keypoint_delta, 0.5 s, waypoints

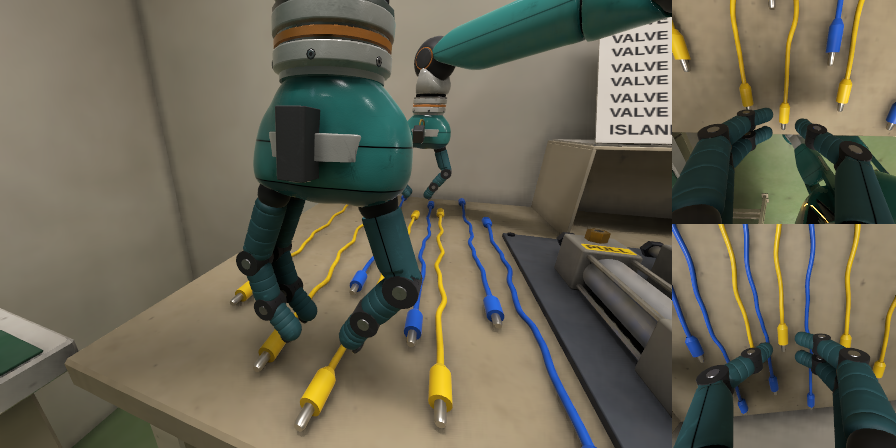R 171 125 551, -2 100 4, -92 -3 40, 24, tips 0 -21 145, 12 20 147, -12 20 146. L -8 126 153, -4 100 -3, 92 3 -40, 24, tips 0 21 145, 12 -20 146, -12 -20 146. Base. Head -25 20. Camera 190, 0 34 94, 100 0 0

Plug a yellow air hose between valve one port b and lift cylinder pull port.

R500512500502500505502499505t500500500i500501500m500500501 L500512500501500494493499498t500501500i500500500m500500500 B500500500 E500500
